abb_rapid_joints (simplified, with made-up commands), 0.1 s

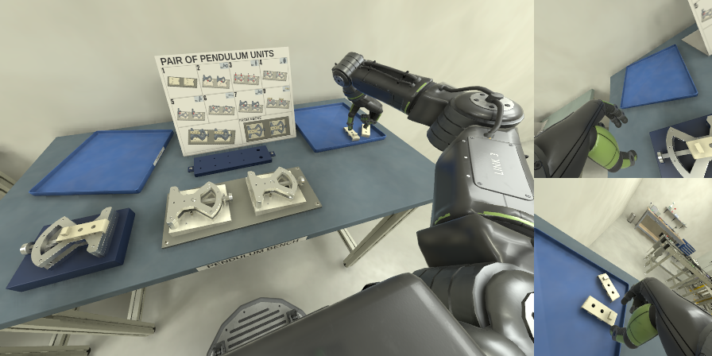R joints 103 52 -102 65 60 -105 107, 532 -529 60, 0 -5 -100, -18 -98 5, 26, tips 15 19 124, 15 75 125, 6 44 75, -10 40 66, -22 39 60. L joints 122 84 -91 115 81 -89 41, 416 405 166, 1 0 -100, -98 -20 -1, 49, tips 15 -14 124, 24 -79 126, 6 -79 125, -10 -40 66, -22 -39 59. Torso joints 289. Base. Camera 96 -26 407, 64 -22 -74, -33 -94 0
T_ROB_R: MoveAbsJ [102.8,52.3,-102.0,65.5,59.9,-105.4,107.4], v10, fine, tool0;
T_ROB_R: g_MoveTo 25.5;
T_ROB_R: Set_thumb [15.1,18.9,124.4];
T_ROB_R: Set_index [15.0,75.4,125.0];
T_ROB_R: Set_middle [6.2,43.6,74.6];
T_ROB_R: Set_ring [-9.9,40.1,66.3];
T_ROB_R: Set_little [-21.6,38.8,60.0];
T_ROB_L: MoveAbsJ [122.1,84.2,-90.7,115.4,80.9,-88.7,41.0], v10, fine, tool0;
T_ROB_L: g_MoveTo 49.4;
T_ROB_L: Set_thumb [14.8,-14.3,124.5];
T_ROB_L: Set_index [24.0,-78.6,125.7];
T_ROB_L: Set_middle [6.2,-78.8,125.1];
T_ROB_L: Set_ring [-10.2,-39.8,66.1];
T_ROB_L: Set_little [-21.6,-39.1,59.2];
Set_torso [289.0];
Set_base [0.0,0.0,0.0];

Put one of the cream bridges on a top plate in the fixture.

T_ROB_R: MoveAbsJ [102.7,52.3,-102.0,65.6,59.9,-105.3,107.3], v10, fine, tool0;
T_ROB_R: Set_thumb [15.7,18.8,124.6];
T_ROB_R: Set_index [15.3,75.4,124.8];
T_ROB_R: Set_middle [6.1,43.4,74.9];
T_ROB_R: Set_ring [-10.7,40.1,65.8];
T_ROB_R: Set_little [-21.4,38.9,60.1];
T_ROB_L: MoveAbsJ [121.6,85.9,-89.1,108.0,80.7,-89.3,34.0], v400, fine, tool0;
T_ROB_L: Set_thumb [14.8,-14.4,124.5];
T_ROB_L: Set_index [24.0,-78.5,125.7];
T_ROB_L: Set_middle [6.2,-78.7,125.0];
T_ROB_L: Set_ring [-10.2,-39.9,66.3];
T_ROB_L: Set_little [-21.5,-39.0,59.2];
